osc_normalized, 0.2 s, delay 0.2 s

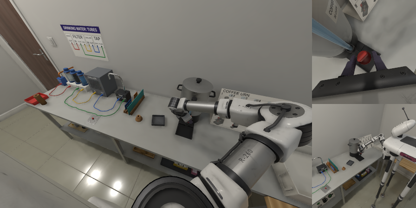R 749 -20 162, 40 -42 -82, -73 -68 -1, 47. Base. Camera 248 29 715, 69 26 -68, 35 -94 0

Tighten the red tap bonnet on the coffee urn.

[0.001, 0.002, -0.001, 0.001, 0.003, 0.602, 0.14, 0.000, 0.000, 0.000]
